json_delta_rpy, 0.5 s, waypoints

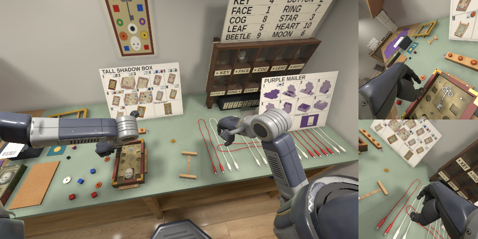R 409 -247 144, 0 0 -100, 99 14 0, 24, tips 15 19 124, 15 74 125, 7 43 74, -10 40 66, -21 39 59. L 461 210 78, 0 4 -100, -38 -92 -4, 4, tips 15 -33 124, 15 -61 126, 6 -43 74, -10 -40 66, -21 -39 59. Base. Camera 112 -14 617, 67 -11 -74, -17 -99 0

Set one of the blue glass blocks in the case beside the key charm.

{"right": {"position": {"x": 0.1, "y": 0.0, "z": -0.1}, "thumb": {"thumb_x": -0.1, "thumb_y": 0.3, "thumb_z": 0.0}, "index": {"index_x": 0.0, "index_y": -0.6, "index_z": 0.1}, "middle": {"middle_x": 0.0, "middle_y": 0.0, "middle_z": 0.1}, "ring": {"ring_x": 0.0, "ring_y": 0.0, "ring_z": 0.1}, "little": {"little_x": 0.2, "little_y": 0.0, "little_z": 0.0}}, "left": {"position": {"x": -23.9, "y": 62.9, "z": 0.2}, "rotation": {"roll": -1.9, "pitch": 0.1, "yaw": -32.5}, "grip": 0.05, "thumb": {"thumb_x": 0.0, "thumb_y": -0.1, "thumb_z": 0.1}, "index": {"index_x": -0.3, "index_y": -0.2, "index_z": 0.1}, "middle": {"middle_x": 0.0, "middle_y": -0.6, "middle_z": -0.7}, "ring": {"ring_x": 0.0, "ring_y": -0.1, "ring_z": 0.0}, "little": {"little_x": -0.2, "little_y": -0.4, "little_z": -0.2}}}
